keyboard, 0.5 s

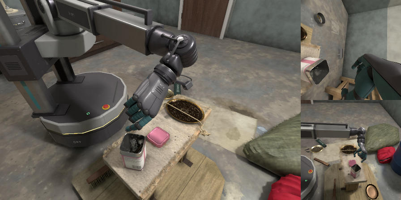R -59 317 304, -72 70 7, -10 0 -99, 38, tips 15 8 116, 15 88 118, 6 36 87, -9 31 78, -19 32 70. Camera 549, -1 64 77, 100 2 0

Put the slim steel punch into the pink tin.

> d1 r4 l1 z26 thumb 0 -14 2 index 0 12 -2
